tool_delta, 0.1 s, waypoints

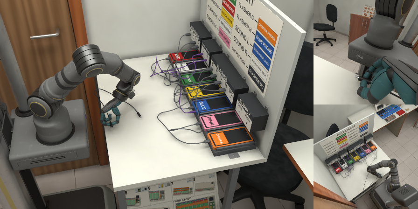R -200 936 964, 10 86 -50, -98 0 -19, 0, tips 15 29 90, 16 46 91, 5 37 55. Base. Camera 1760, -1 65 76, 100 1 0

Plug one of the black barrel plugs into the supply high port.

R504500493499500501499t500503499i501496498m500500500 B500501500
